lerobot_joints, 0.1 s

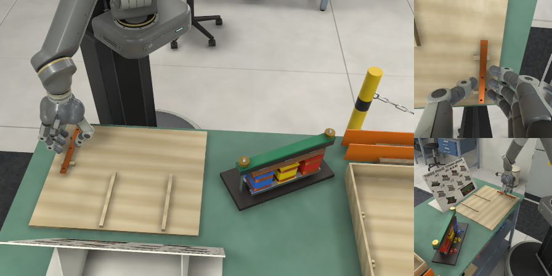R joints 28 30 -41 123 14 40 44, 232 -410 861, -8 -6 -99, -76 -65 10, 22, tips 0 -24 174, 30 21 177, 0 21 177, -30 21 177. Torso joints 721. Base. Camera 1080 -723 1795, -46 48 -75, 72 70 1
{"j1.pos": 27.7, "j2.pos": 29.9, "j3.pos": -41.3, "j4.pos": 123.5, "j5.pos": 14.0, "j6.pos": 39.8, "j7.pos": 44.2, "grip.pos": 14, "thumb_x.pos": 0.0, "thumb_y.pos": -23.8, "thumb_z.pos": 174.1, "index_x.pos": 30.3, "index_y.pos": 21.3, "index_z.pos": 177.3, "middle_x.pos": 0.0, "middle_y.pos": 21.3, "middle_z.pos": 177.3, "ring_x.pos": -30.3, "ring_y.pos": 21.2, "ring_z.pos": 177.3, "t1.pos": 720.7, "forward.pos": 0.0, "left.pos": 0.0, "turn_left.pos": 0.0}

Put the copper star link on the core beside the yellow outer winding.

{"j1.pos": 28.2, "j2.pos": 30.3, "j3.pos": -40.9, "j4.pos": 123.7, "j5.pos": 14.9, "j6.pos": 38.6, "j7.pos": 44.0, "grip.pos": 18, "thumb_x.pos": 0.0, "thumb_y.pos": -27.5, "thumb_z.pos": 175.5, "index_x.pos": 30.3, "index_y.pos": 23.6, "index_z.pos": 177.7, "middle_x.pos": 0.0, "middle_y.pos": 23.5, "middle_z.pos": 177.7, "ring_x.pos": -30.3, "ring_y.pos": 23.9, "ring_z.pos": 178.1, "t1.pos": 720.7, "forward.pos": -0.1, "left.pos": 0.0, "turn_left.pos": 0.0}
